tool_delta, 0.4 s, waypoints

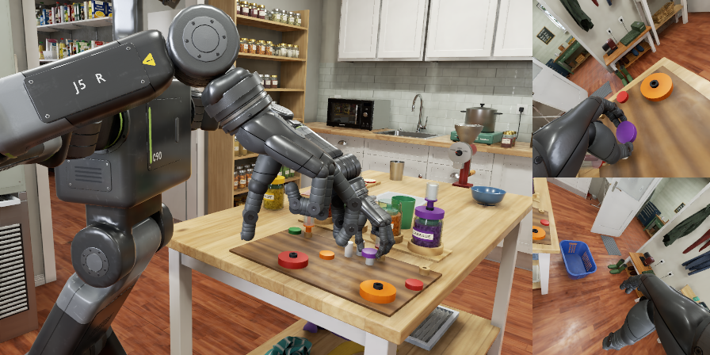R 37 165 472, 0 100 0, 100 0 1, 91, tips 15 -6 124, 24 100 125, 6 100 125, -10 41 66, -21 39 60. L 283 415 1059, 0 100 0, -77 0 64, 35, tips 15 -21 124, 24 -72 126, 6 -70 125, -10 -40 60, -21 -40 54. Base. Camera 480, 1 21 98, 100 -3 0

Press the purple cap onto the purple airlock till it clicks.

R500500500500500500501t500500500i500500500m500500500r500500500l500500500 L427484419500500480485t501488498i499507499m500505498r500499497l500499498 B500500500
